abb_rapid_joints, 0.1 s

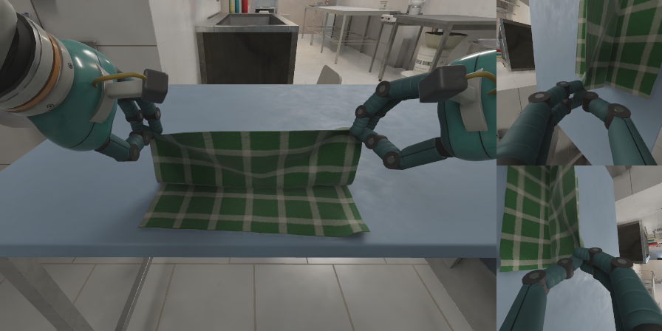R joints 35 64 -45 129 26 -46 67, 473 -147 928, 71 44 -55, 62 -1 78, 0, tips 0 -4 142, 12 1 142, -12 8 145. L joints 82 59 -95 129 21 -71 107, 484 134 922, 75 -10 -65, -66 0 -75, 0, tips 0 2 145, 12 -3 147, -12 0 145. Torso joints 489. Base. Head 0 34. Camera 197 0 1064, 83 0 -57, 0 -100 0
T_ROB_R: MoveAbsJ [35.4,64.1,-45.3,128.8,26.4,-46.3,67.0], vmax, fine, tool0;
T_ROB_R: g_MoveTo 0.0;
T_ROB_R: Set_thumb [0.0,-3.6,141.9];
T_ROB_R: Set_index [11.5,0.8,142.0];
T_ROB_R: Set_middle [-11.5,7.6,145.1];
T_ROB_L: MoveAbsJ [82.5,58.8,-94.5,128.8,21.0,-70.8,106.6], vmax, fine, tool0;
T_ROB_L: g_MoveTo 0.0;
T_ROB_L: Set_thumb [0.0,1.7,144.7];
T_ROB_L: Set_index [11.5,-3.2,146.7];
T_ROB_L: Set_middle [-11.5,-0.2,145.4];
Set_torso [488.6];
Set_base [0.0,0.0,0.0];
Set_head [0.0,34.4];

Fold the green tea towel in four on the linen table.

T_ROB_R: MoveAbsJ [39.5,65.5,-45.8,127.2,32.2,-45.9,65.5], vmax, fine, tool0;
T_ROB_R: Set_thumb [0.0,12.1,132.7];
T_ROB_R: Set_index [11.5,-7.2,137.8];
T_ROB_R: Set_middle [-11.5,-9.5,137.0];
T_ROB_L: MoveAbsJ [84.5,59.8,-93.6,127.2,24.0,-68.6,104.7], vmax, fine, tool0;
T_ROB_L: Set_thumb [0.0,-22.1,129.0];
T_ROB_L: Set_index [11.5,17.2,135.2];
T_ROB_L: Set_middle [-11.5,16.7,136.0];
Set_base [0.2,0.0,0.0];
